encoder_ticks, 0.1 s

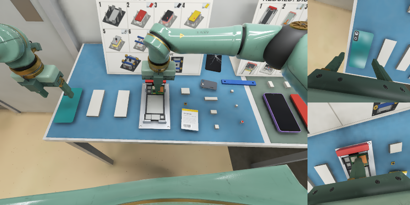R joints 87 20 -95 90 -130 97 -130, 485 -58 861, 0 1 -100, -13 -99 0, 0. L joints 92 60 -95 108 113 -97 71, 464 300 903, 1 0 -100, -13 -99 0, 82. Torso joints 305. Base. Camera 146 -7 1325, 51 -5 -86, -11 -99 0
3038,2273,962,3074,569,3147,568,0,3090,2725,971,3276,3329,948,2853,82,305,0,0,2048

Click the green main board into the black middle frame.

3037,2277,961,3070,571,3144,562,0,3090,2725,971,3275,3329,948,2853,82,305,0,0,2048
